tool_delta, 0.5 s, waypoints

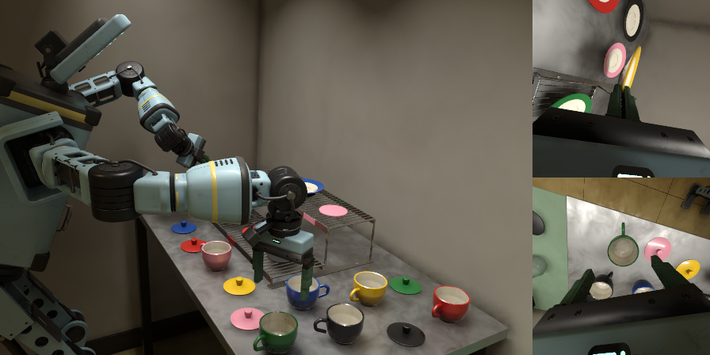R 46 505 818, 0 100 -1, -83 0 56, 100. L -191 485 1579, 52 58 63, 37 -82 44, 3. Base. Camera 666, 1 32 95, 100 -3 0

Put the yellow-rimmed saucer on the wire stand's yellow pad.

R500500500 L373563523496461526497
